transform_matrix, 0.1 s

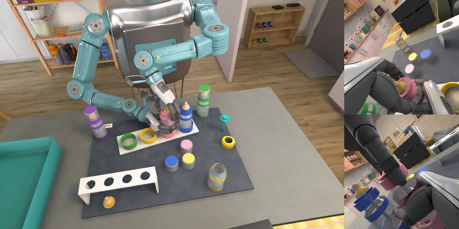R 495 0 70, 18 97 -16, 98 -19 0, 4, tips 14 29 121, 18 54 121, 5 41 115. L 485 -40 136, 0 0 -100, -82 -57 0, 61, tips 15 -9 124, 21 -84 125, 4 -84 125. Base. Camera 1061 -136 734, -68 14 -72, 25 97 -5
right matrix: 0.027 0.983 0.184 0.495 0.153 -0.186 0.971 0.000 0.988 0.002 -0.155 0.070; gripper: 0.004; thumb: 0.014 0.029 0.121; index: 0.018 0.054 0.121; middle: 0.005 0.041 0.115
left matrix: 0.574 -0.819 0.002 0.485 -0.819 -0.574 -0.003 -0.040 0.004 0.000 -1.000 0.136; gripper: 0.061; thumb: 0.015 -0.009 0.124; index: 0.021 -0.084 0.125; middle: 0.004 -0.084 0.125
base: 0.000 0.000 0.000

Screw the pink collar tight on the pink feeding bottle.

right matrix: 0.031 0.982 0.186 0.495 0.153 -0.189 0.970 0.000 0.988 -0.002 -0.156 0.069; gripper: 0.000; thumb: 0.017 0.059 0.110; index: 0.020 0.037 0.114; middle: 0.005 0.036 0.112
left matrix: 0.573 -0.820 0.002 0.486 -0.820 -0.573 -0.003 -0.040 0.004 0.000 -1.000 0.136; gripper: 0.052; thumb: 0.015 -0.014 0.124; index: 0.021 -0.079 0.125; middle: 0.004 -0.079 0.125
